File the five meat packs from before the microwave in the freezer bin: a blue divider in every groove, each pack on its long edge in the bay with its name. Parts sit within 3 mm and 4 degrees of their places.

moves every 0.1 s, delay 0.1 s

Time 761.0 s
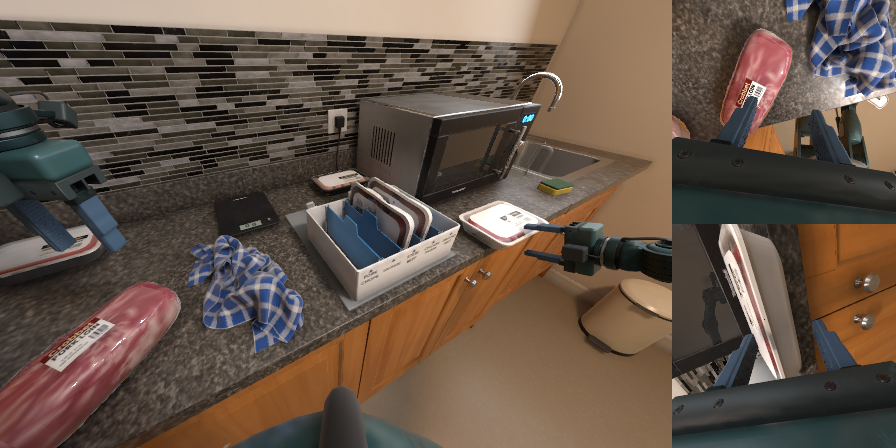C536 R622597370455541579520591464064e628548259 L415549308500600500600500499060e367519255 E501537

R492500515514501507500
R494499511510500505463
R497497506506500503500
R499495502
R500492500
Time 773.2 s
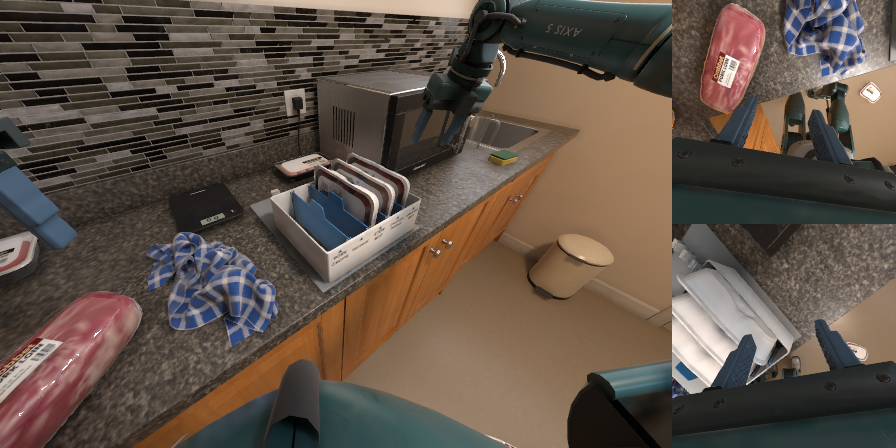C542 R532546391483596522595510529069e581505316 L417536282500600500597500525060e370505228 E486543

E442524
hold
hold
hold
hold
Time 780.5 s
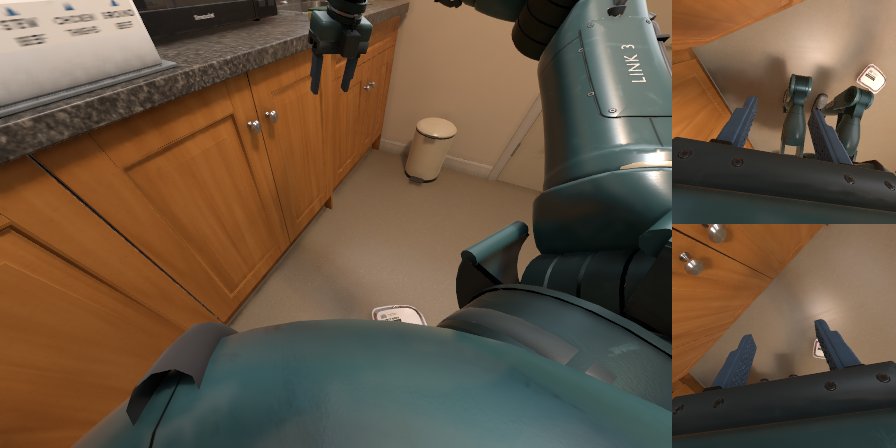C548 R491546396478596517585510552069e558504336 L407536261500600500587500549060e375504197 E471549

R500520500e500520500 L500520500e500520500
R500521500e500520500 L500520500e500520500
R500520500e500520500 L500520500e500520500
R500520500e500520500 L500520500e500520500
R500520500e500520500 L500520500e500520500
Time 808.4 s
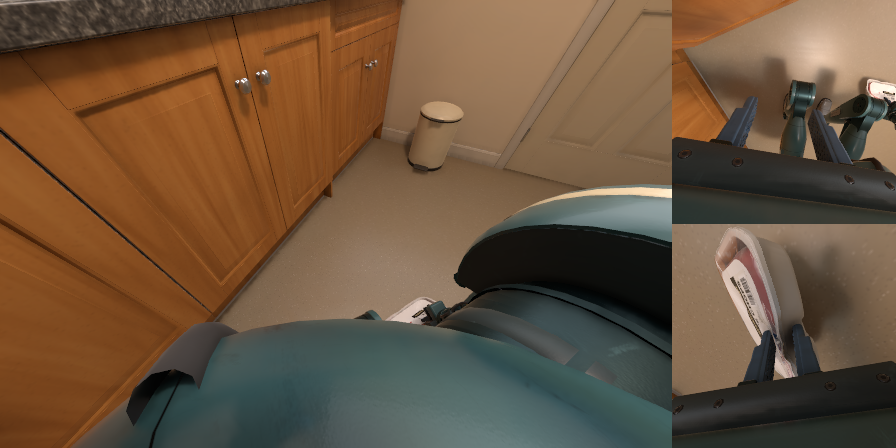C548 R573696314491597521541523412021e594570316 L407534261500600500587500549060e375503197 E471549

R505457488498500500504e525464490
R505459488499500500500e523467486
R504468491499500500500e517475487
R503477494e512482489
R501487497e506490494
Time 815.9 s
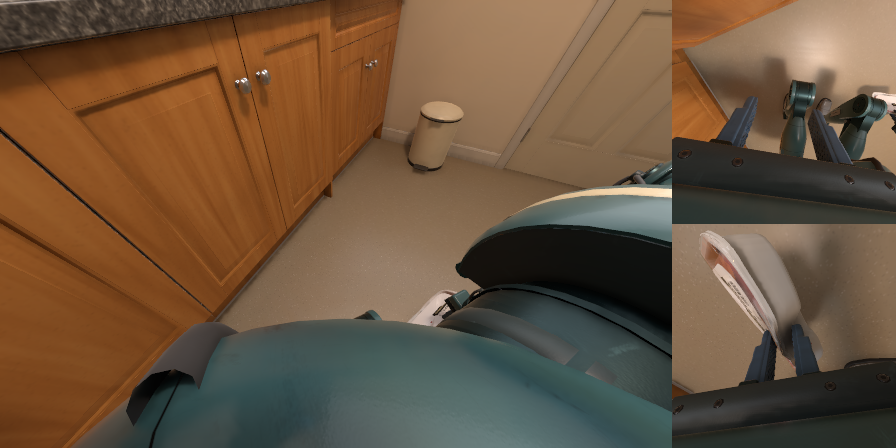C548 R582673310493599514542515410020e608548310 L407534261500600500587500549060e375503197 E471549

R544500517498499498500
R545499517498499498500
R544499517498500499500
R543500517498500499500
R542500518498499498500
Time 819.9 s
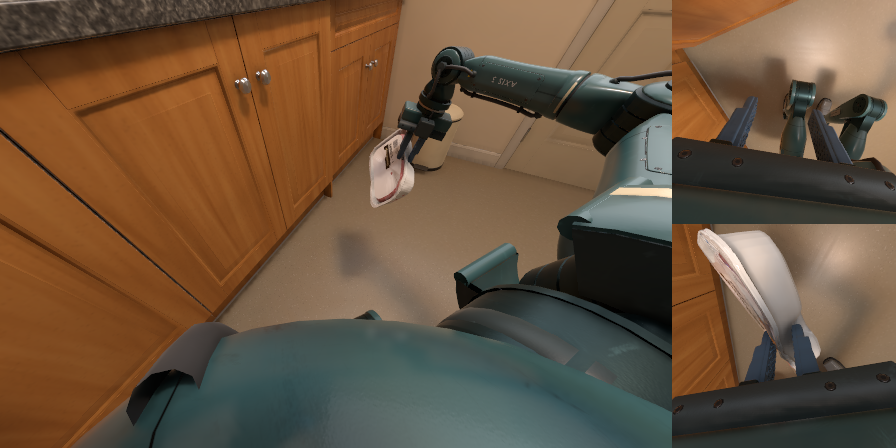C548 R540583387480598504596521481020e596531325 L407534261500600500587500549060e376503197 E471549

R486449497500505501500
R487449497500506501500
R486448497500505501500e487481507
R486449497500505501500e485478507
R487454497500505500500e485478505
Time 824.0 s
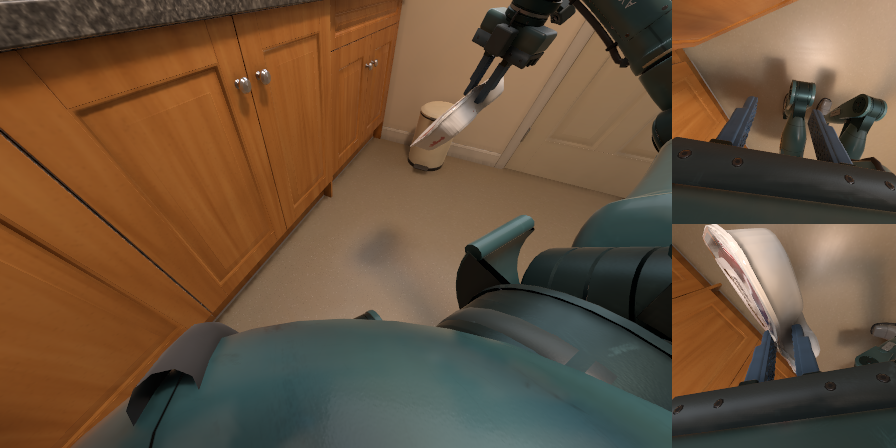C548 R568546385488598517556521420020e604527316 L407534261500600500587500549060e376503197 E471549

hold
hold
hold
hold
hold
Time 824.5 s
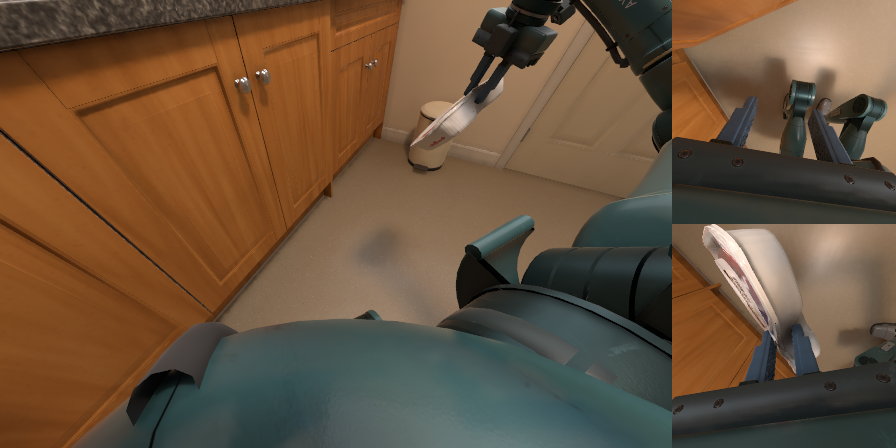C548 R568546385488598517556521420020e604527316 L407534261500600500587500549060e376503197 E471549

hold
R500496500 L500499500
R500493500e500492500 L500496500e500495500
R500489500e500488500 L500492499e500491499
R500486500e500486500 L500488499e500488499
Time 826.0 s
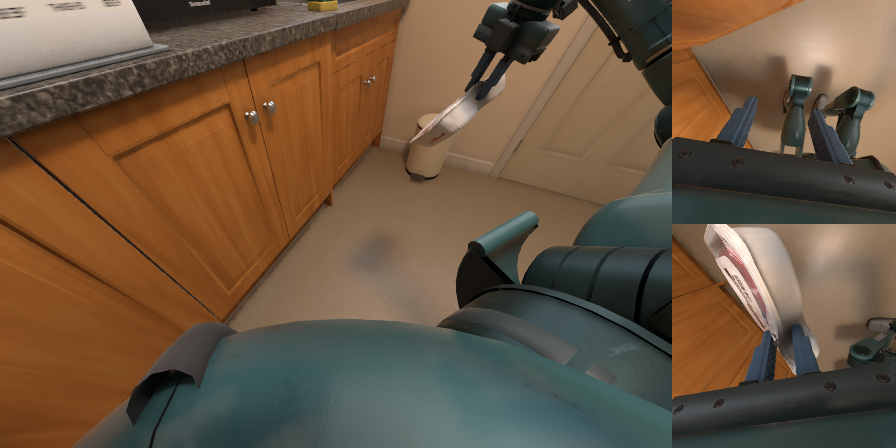C548 R568544385488598516556520420020e603525316 L407532261500600500587500549060e376502198 E471549

R500479500e500480501 L499481500e500480500
R500477500e500479501 L499480500e500479500
R500476499e500478500 L500478500e500478500
R500476500e500477500 L500478499e500479500
R500478500e500479500 L500480499e500480500
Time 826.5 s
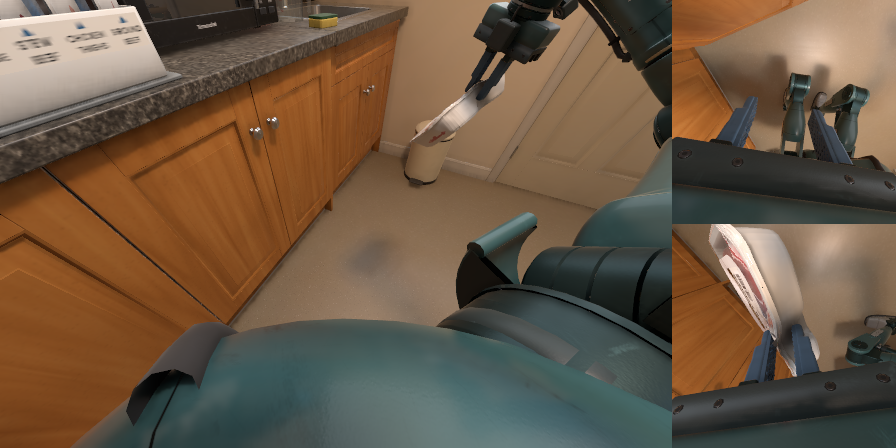C548 R568544385488598517556520420020e603525316 L407532261500600500587500549060e376502198 E471549

R500479500e500480501 L500481500e500480500
R500478499e500480500 L500481500e500480500
R500478499e500480500 L500480500e500480500
R500477499e499479501 L500480499e500480500
R500477500e499479501 L500480499e500480500
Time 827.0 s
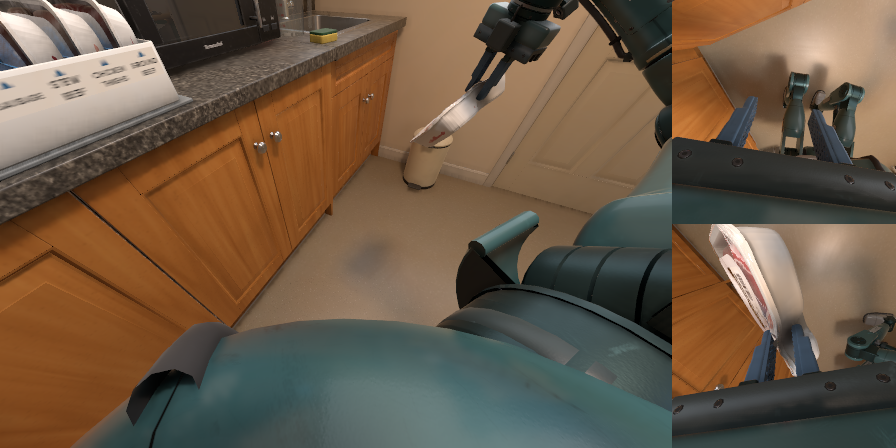C548 R568544385488598517556521420020e603524316 L407532261500600500587500549060e376501198 E471549

R499478500e499479501 L499480499e500480500
R499478500e500479500 L499480500e500480500
R500478499e500480500 L500480500e500480500
R500478499e500480501 L500480500e500480500
R500478500e500480501 L500480499e500480500
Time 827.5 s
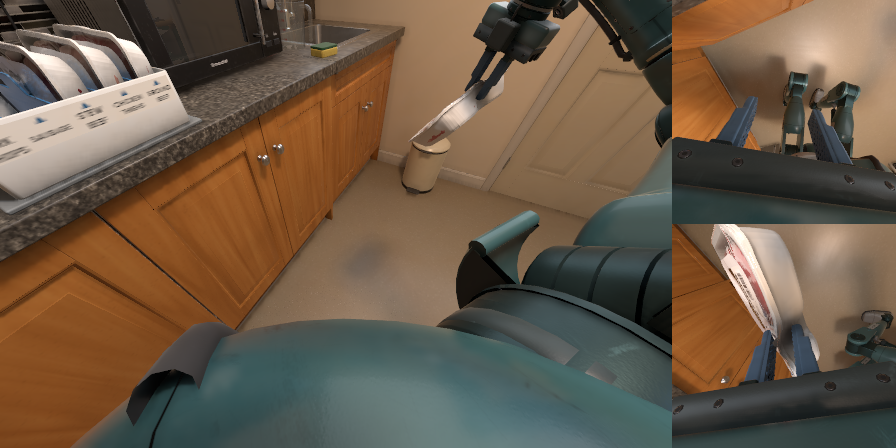C548 R568544385488598517556521420020e603524316 L407532261500600500587500549060e376501198 E471549

R500478500e500479500 L500481499e499480500
R500477500e500478500 L500479500e500479500
R500477499e500479500 L500480500e500479500
R500477499e499479501 L500479500e500479500
R500477499e499479501 L499479499e500479500
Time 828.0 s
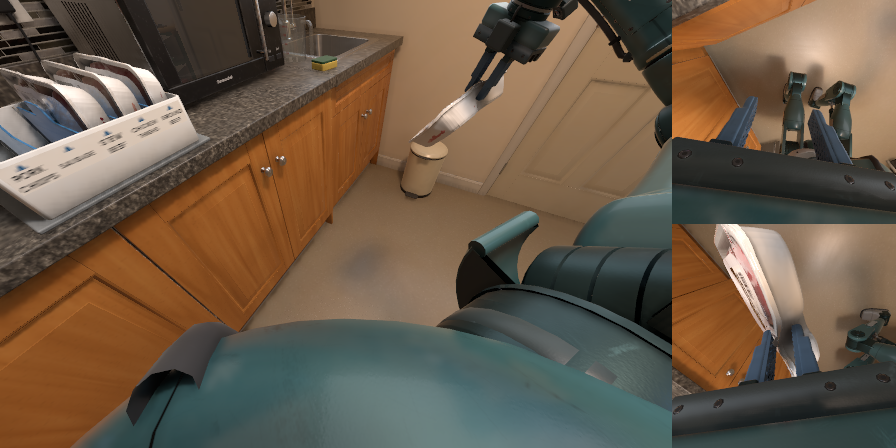C548 R568544385488598517556521420019e603525316 L407532261500600500587500549060e376502198 E471549

R500477500e499478501 L500479499e500479500
R500477500e500478500 L500480499e500479500
R499477500e500478500 L500479500e500479500
R500477499e499479500 L499479500e500479500
R500477499e499479501 L500479499e500480500
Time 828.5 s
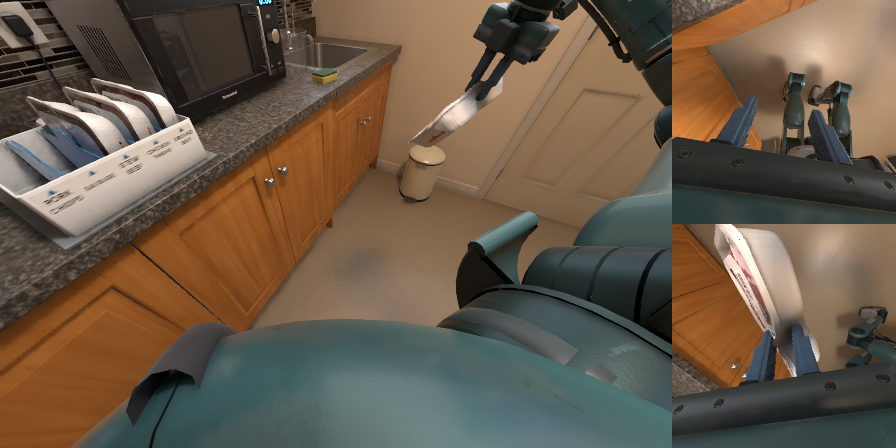C548 R568545386488598517556521420019e603524316 L407532261500600500587500549060e376501198 E471549

R500478499501500500504e500480500 L500481499e500481500
R500478500e499480501 L500481500e500481500
R499479500e499481501 L499482500e500481500
R500480499e500481500 L500482499e499481500
R500481499e501480499 L500483499e499481499
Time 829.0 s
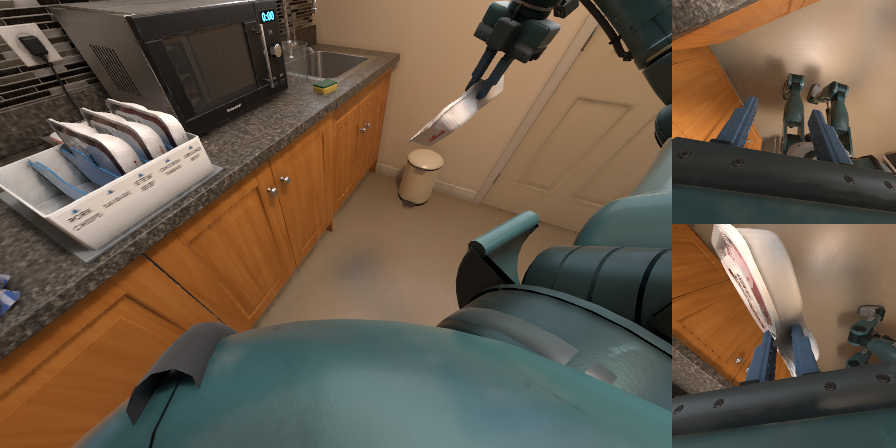C548 R568544386488598517556521420019e603525316 L407532261500600500587500549060e376502198 E471549

R500484499e501481499 L500486499e499482499
R499487500e500486500 L499490500e499487500
R500491500500500500504e500492500 L500493500e500492500
hold
hold
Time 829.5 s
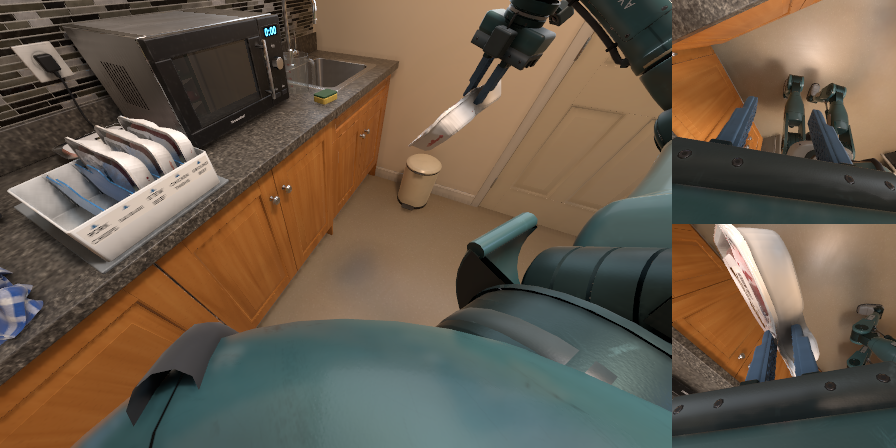C548 R568547385488598516556520420018e604526316 L407534261500600500587500549060e376503197 E471549

hold
hold
hold
hold
hold
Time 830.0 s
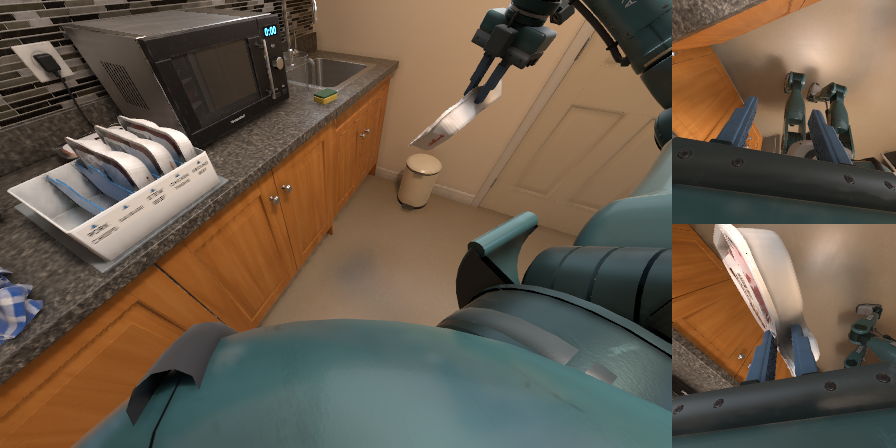C548 R568546385488598516556520420018e604526316 L407534261500600500587500549060e376503197 E471549

hold
hold
hold
B502501503
B510504513
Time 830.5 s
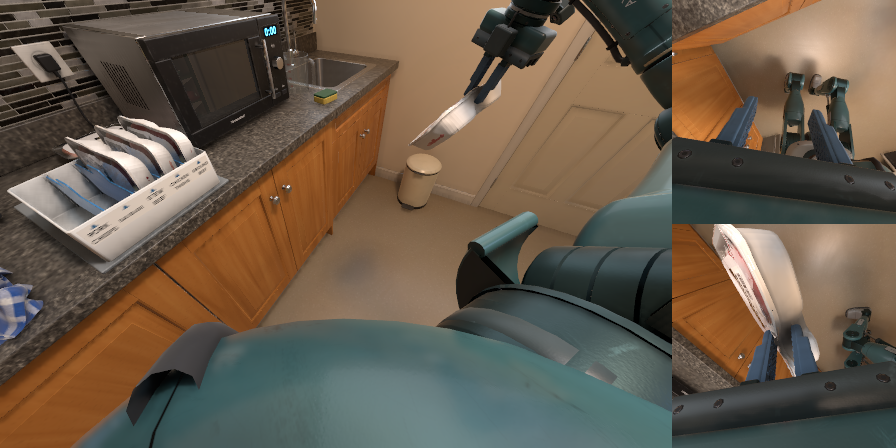C548 R568546385488598516556520420018e604526316 L407534261500600500587500549060e376503197 E471549

B521508529
R497497501501500500500 L497501501 B532513545
B541517557
B547520566
B550521572
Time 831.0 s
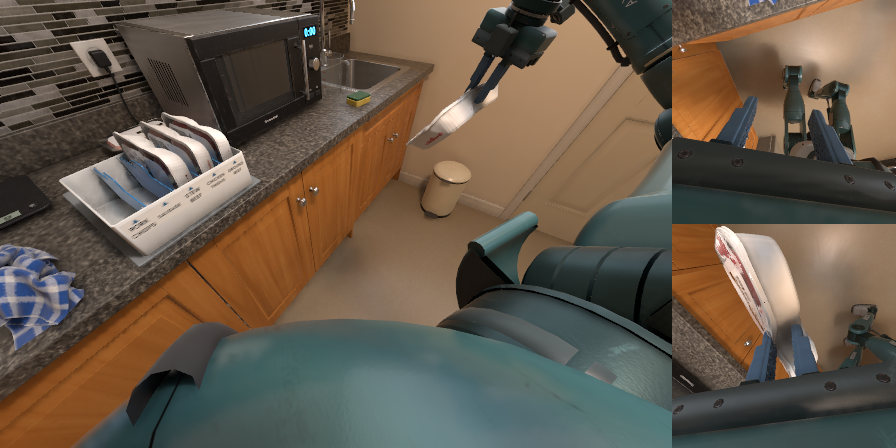C548 R568546385488598517556521420018e599526320 L407534261500600500587500549060e374503196 E471549

B551522573
B549521570
B544519562
B536515552
B527511538
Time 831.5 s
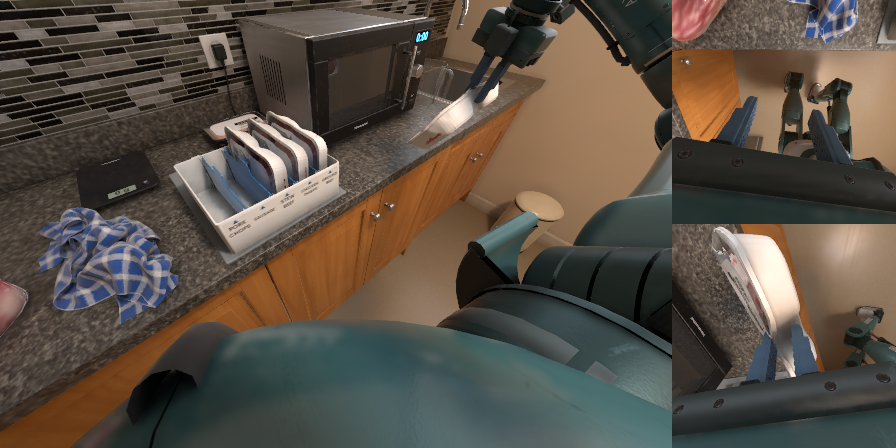C548 R568546385489598517556520420018e601526318 L407534261500600500587500549060e375503196 E471549

B515506523
hold
hold
hold
hold
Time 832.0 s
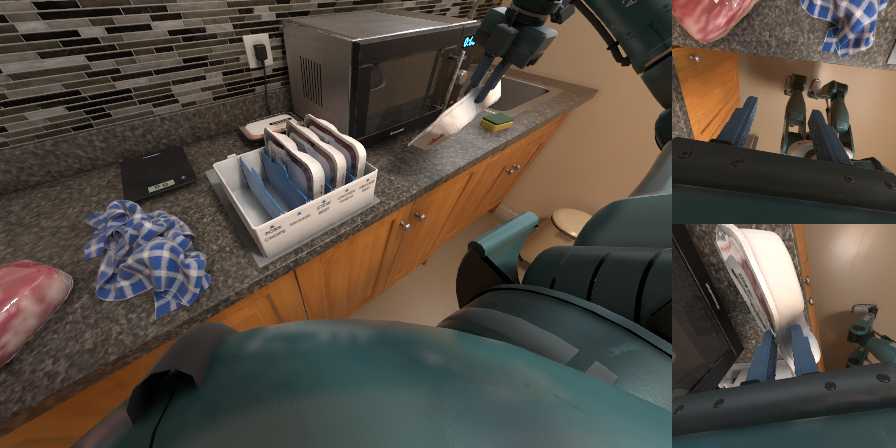C548 R568546385488598517556521420018e604526316 L407534261500600500587500549060e375503197 E471549

hold
hold
hold
hold
hold
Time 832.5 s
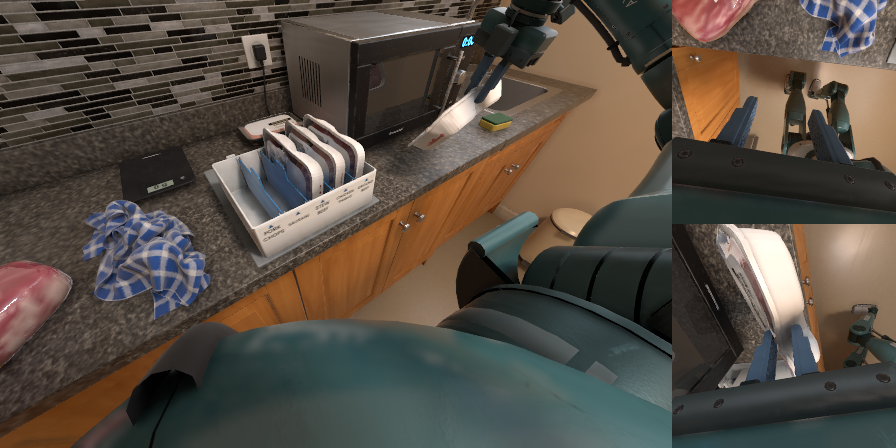C548 R568546385488598517556521420018e604526316 L407534261500600500587500549060e376503197 E471549

hold
hold
hold
hold
hold
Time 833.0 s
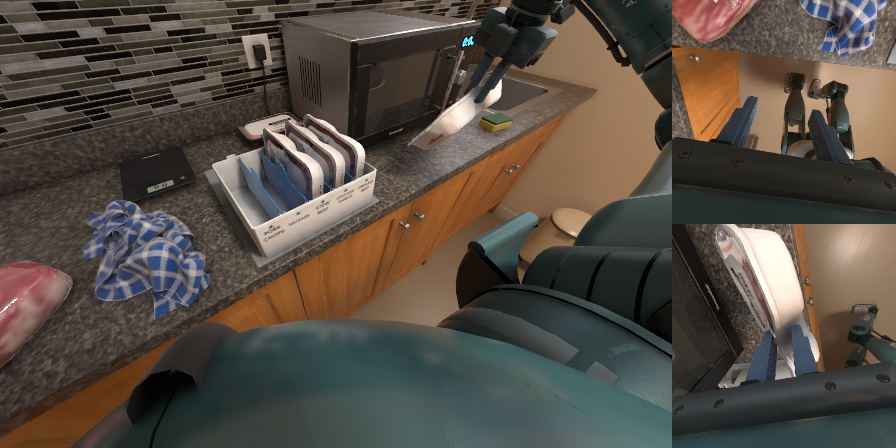C548 R568546385488598517556520420018e604526316 L407534261500600500587500549060e376503197 E471549

hold
hold
hold
hold
hold
hold
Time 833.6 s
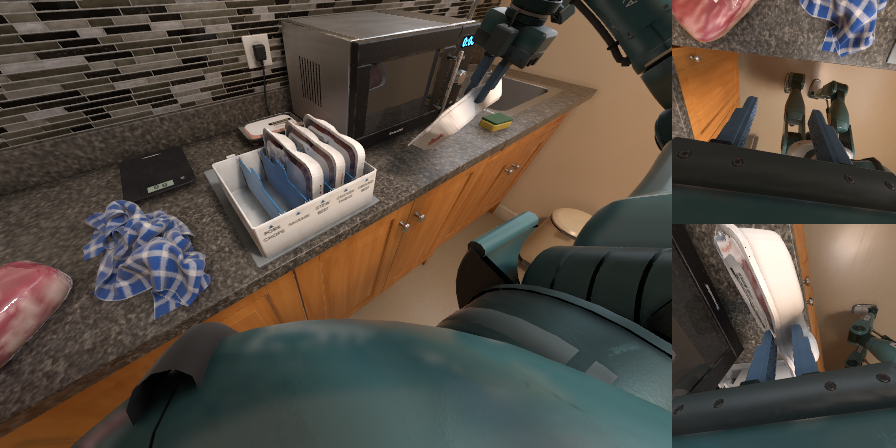C548 R568546385488598517556520420018e604526316 L407534261500600500587500549060e376503197 E471549

hold
hold
hold
hold
hold
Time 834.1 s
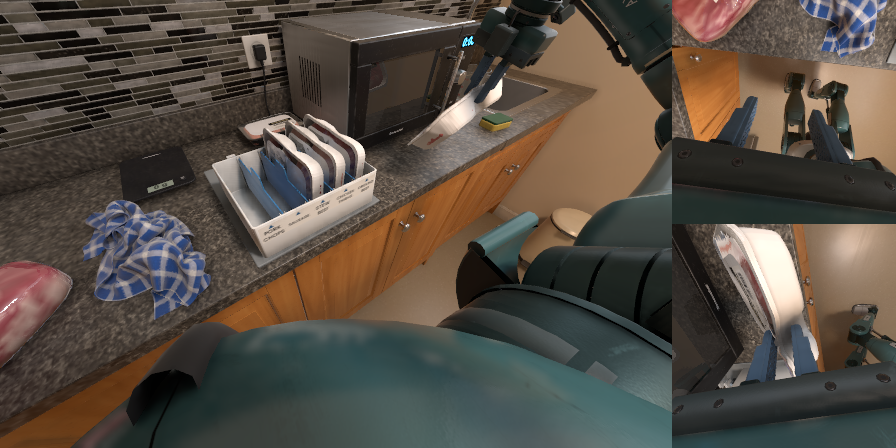C548 R568546385488598517556520420018e604526316 L407534261500600500587500549060e376503197 E471549

hold
R500498499501500500504
hold
hold
hold
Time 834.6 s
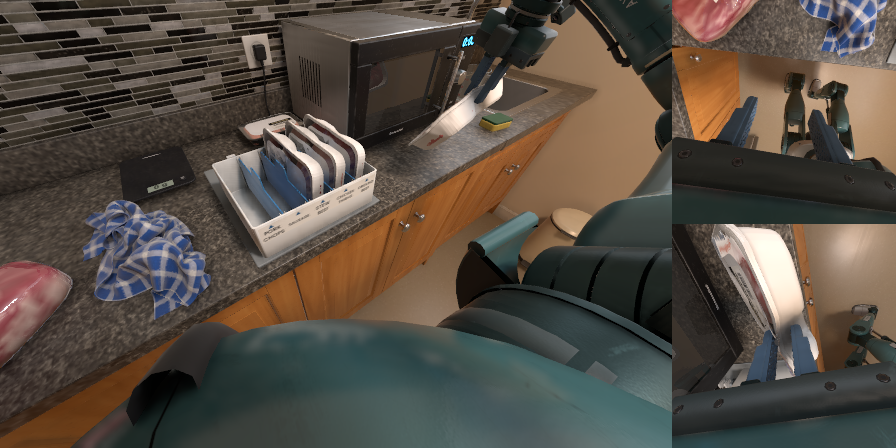C548 R568546385488598517556521420017e604526316 L407534261500600500587500549060e376503197 E471549

hold
hold
hold
hold
hold
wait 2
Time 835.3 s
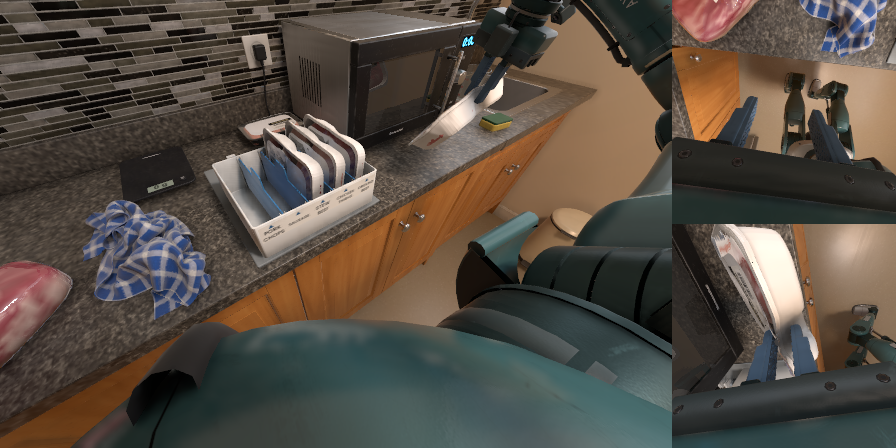C548 R568546385488598517556521420017e604526316 L407534261500600500587500549060e376503197 E471549

hold
hold
hold
hold
hold
hold
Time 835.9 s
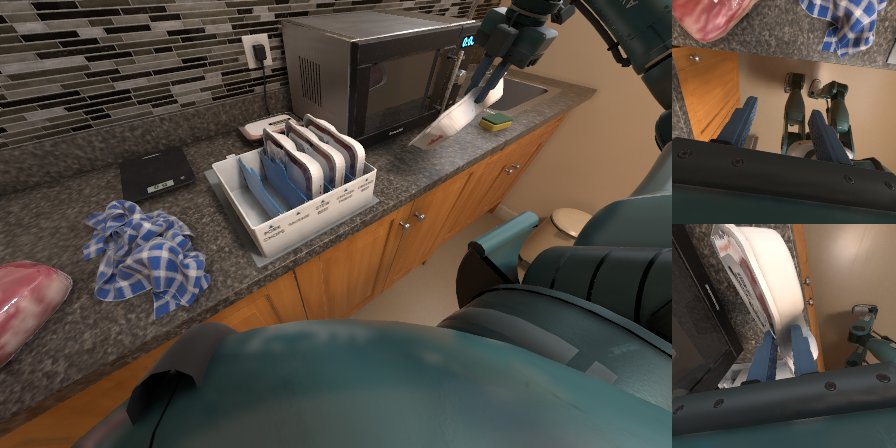C548 R568546385488598517556521420017e604526316 L407534261500600500587500549060e376503197 E471549

hold
hold
hold
hold
hold
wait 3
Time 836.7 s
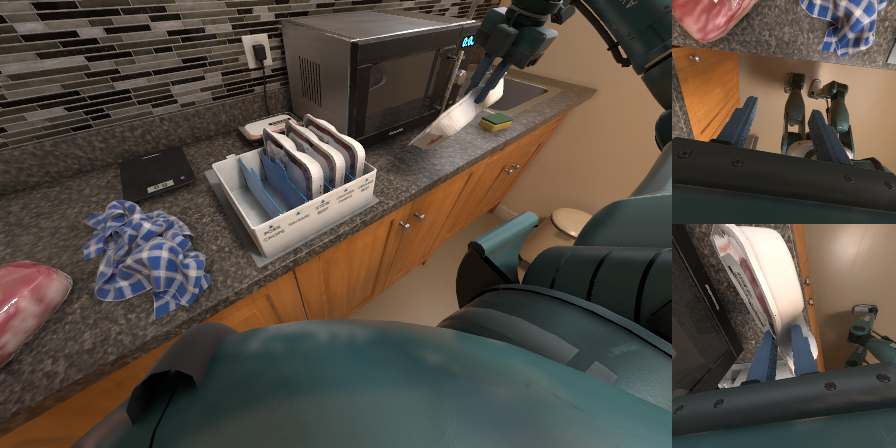C548 R568546385488598517556521420017e604526316 L407534261500600500587500549060e376503197 E471549

hold
hold
hold
hold
hold
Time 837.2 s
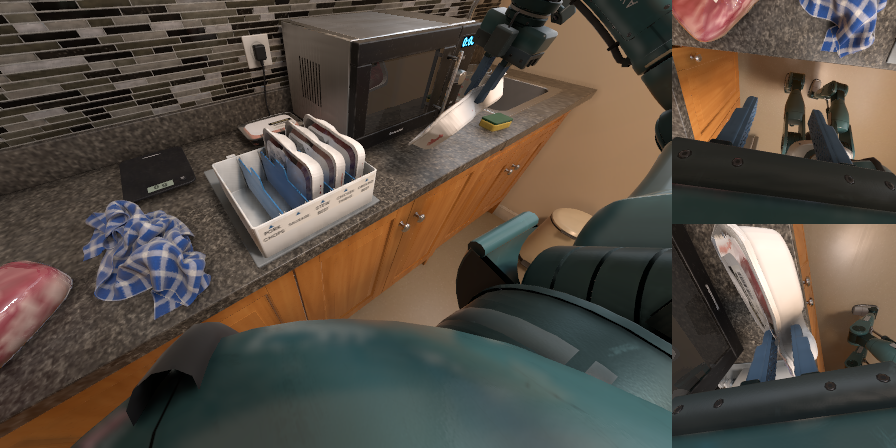C548 R568546385488598517556521420017e604526316 L407534261500600500587500549060e376503197 E471549

hold
hold
hold
hold
hold
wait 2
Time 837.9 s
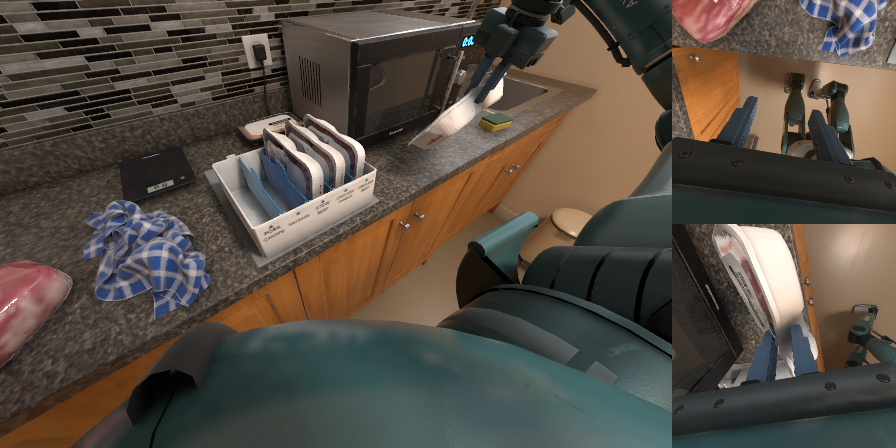C548 R568546385488598517556521420017e604526316 L407534261500600500587500549060e376503197 E471549

hold
hold
hold
hold
hold
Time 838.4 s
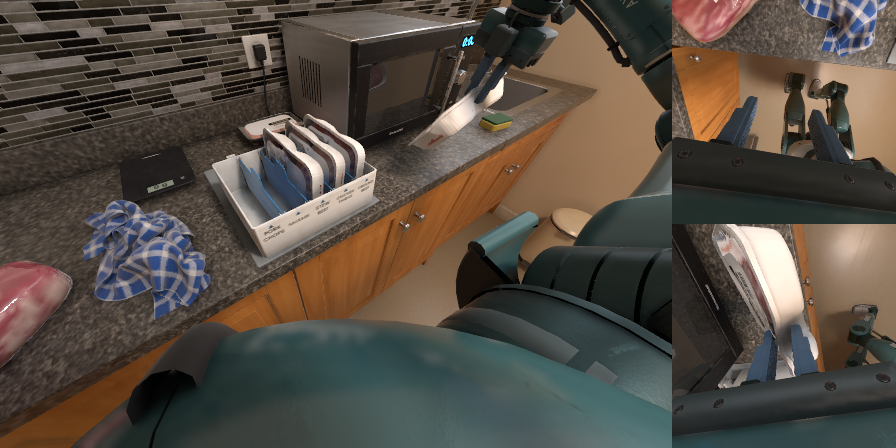C548 R568546385488598517556521420017e604526316 L407534261500600500587500549060e376503197 E471549

hold
hold
hold
hold
hold
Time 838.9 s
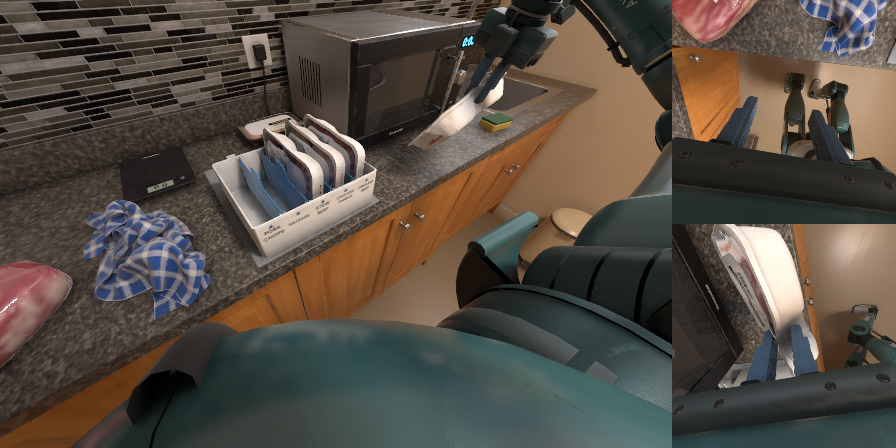C548 R568546385488598517556521420017e604526316 L407534261500600500587500549060e376503197 E471549

hold
hold
hold
hold
hold
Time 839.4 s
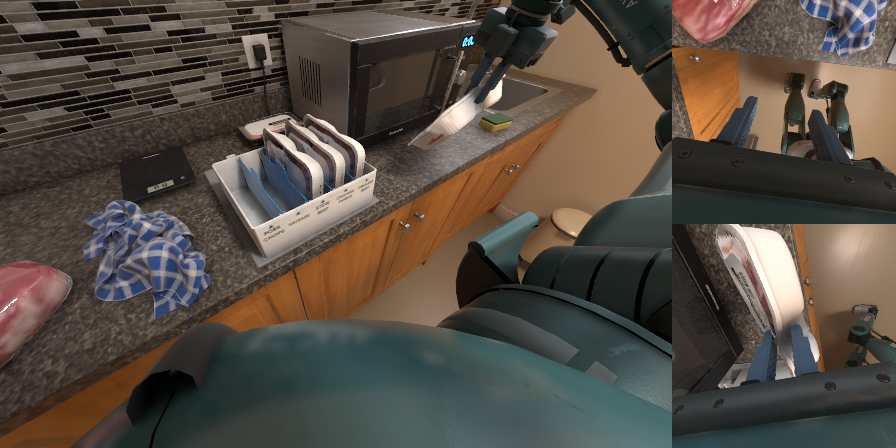C548 R568546385488598517556521420018e604526316 L407534261500600500587500549060e376503197 E471549

hold
hold
hold
hold
hold
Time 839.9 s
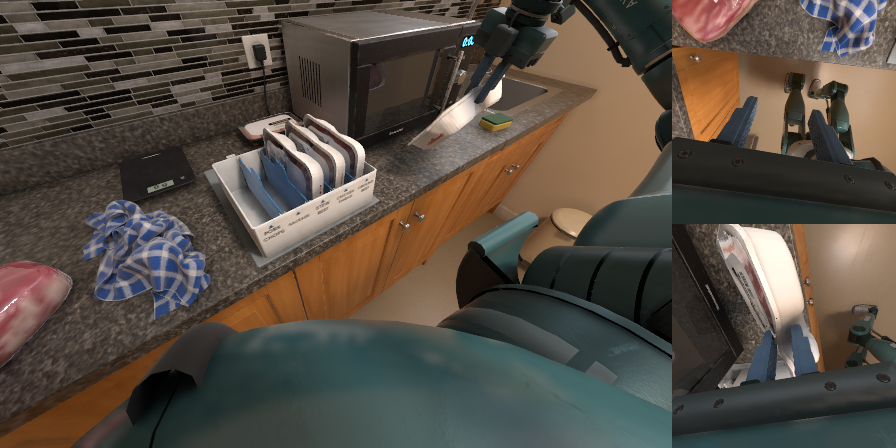C548 R568546385488598517556521420018e604526316 L407534261500600500587500549060e376503197 E471549

hold
hold
hold
hold
hold
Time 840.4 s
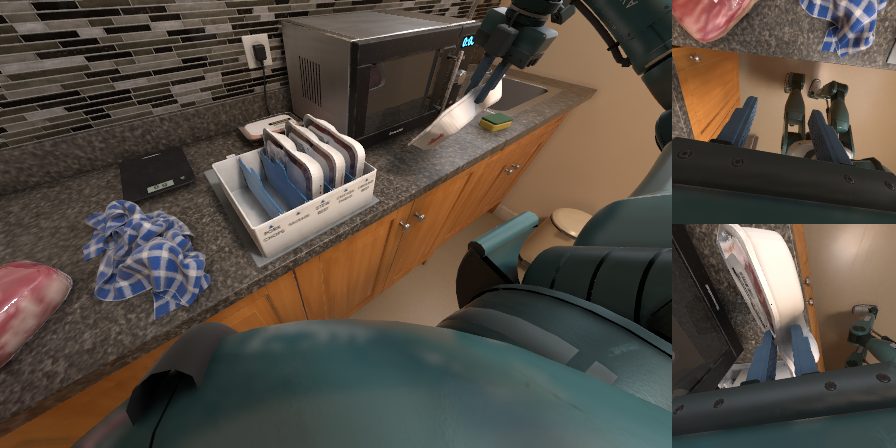C548 R568546385488598517556521420018e604526316 L407534261500600500587500549060e376503197 E471549

hold
hold
hold
hold
hold
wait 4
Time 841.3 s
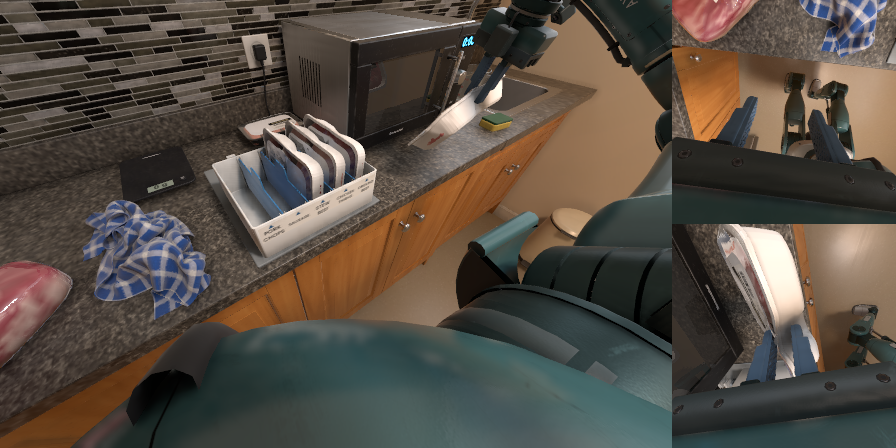C548 R568546385488598517556521420018e604526316 L407534261500600500587500549060e376503197 E471549

hold
hold
hold
hold
hold
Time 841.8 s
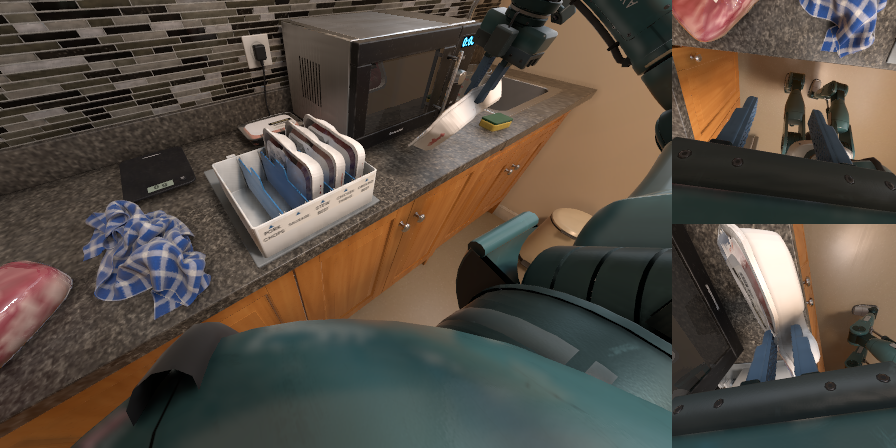C548 R568546385488598517556521420018e604526316 L407534261500600500587500549060e376503197 E471549

hold
hold
hold
hold
hold
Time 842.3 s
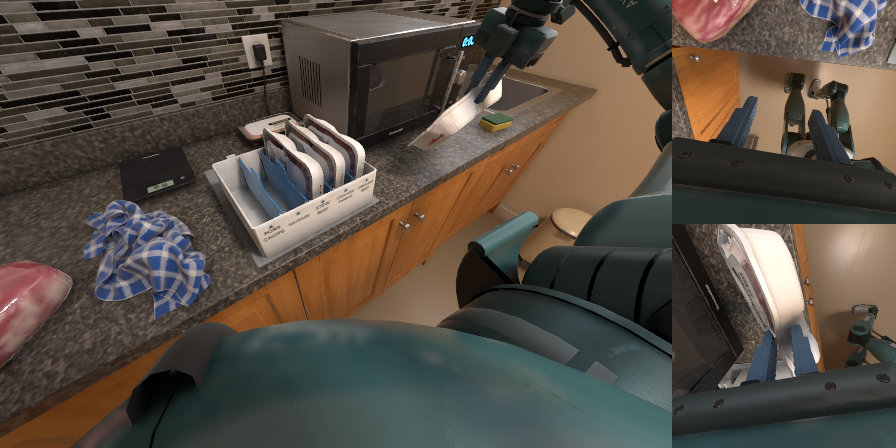C548 R568546385488598517556521420018e604526316 L407534261500600500587500549060e376503197 E471549

hold
hold
hold
R496500504
R492504508
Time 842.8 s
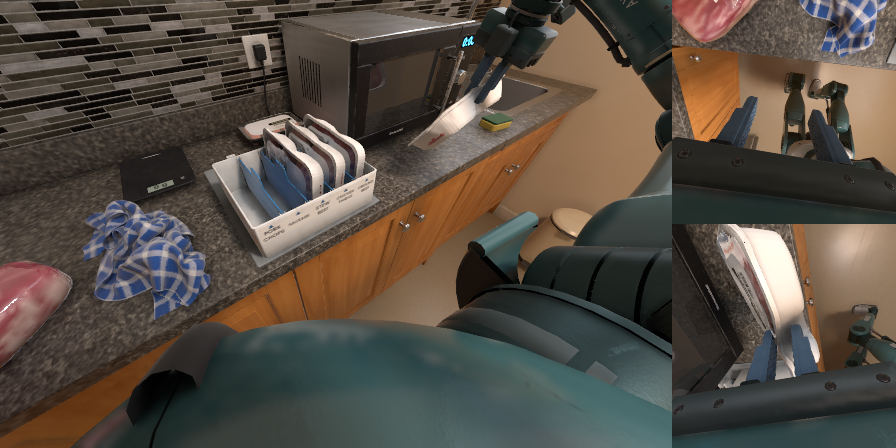C548 R568546386488598517556521420018e603526316 L407534261500600500587500549060e375503197 E471549

R485511515501499501500
R481517520
R483522519503499502500
R488526513506500503500
R494529507508500505500
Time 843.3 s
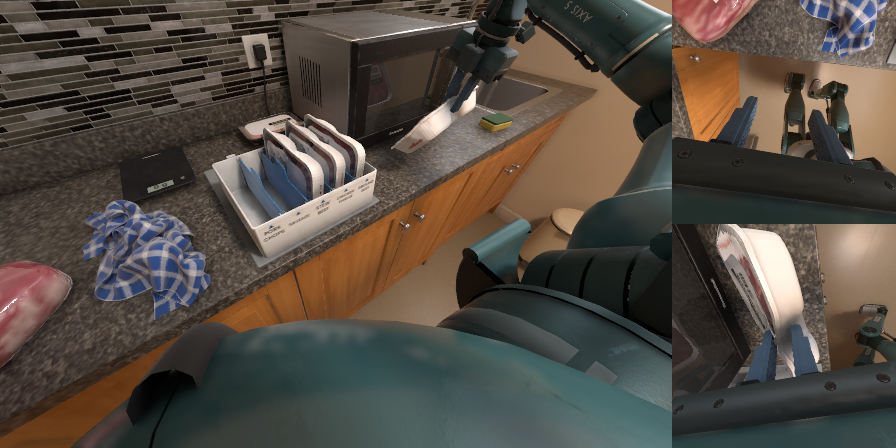C548 R560557394486597520557524421018e601526319 L407534261500600500587500549060e376503197 E471549

R498530503509500506500
R501529499510500507500
R504526496511500507500
R507522492512500508500
R509518489513500509500
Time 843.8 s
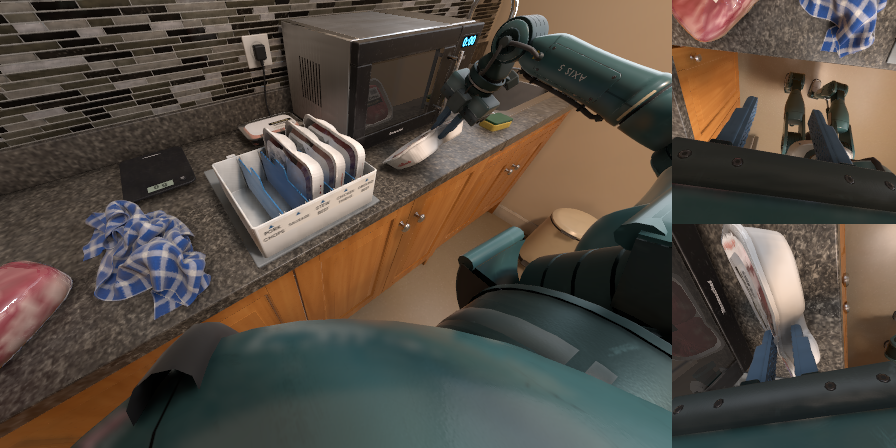C548 R561573393475590536552544427018e610536308 L407534261500600500587500549060e376503197 E471549

R510516486514500510500
R510515486514499509500e516527460
R509515487512499508500e512524463
R507515489510500507500e508519469
R506517489509500506500
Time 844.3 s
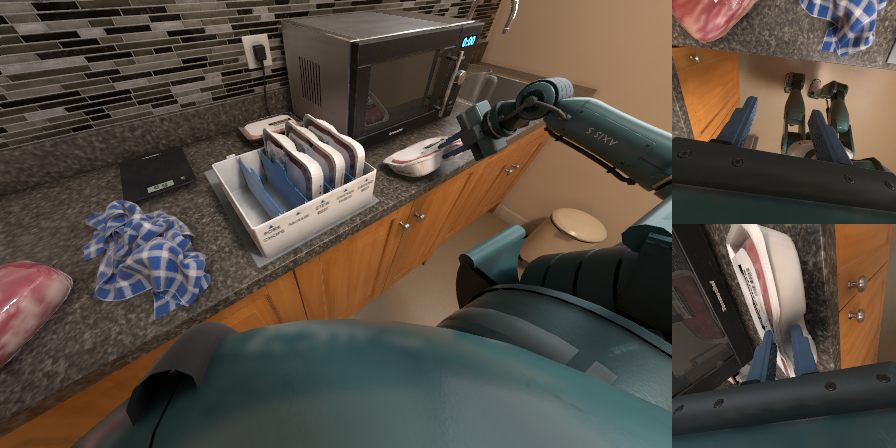C548 R565581387462576553545565438018e617546293 L407534261500600500587500549060e376503197 E471549

R506516490508499505500
R506516491507499504500
R505515493506500504500
R503512494504500503504
R502507496
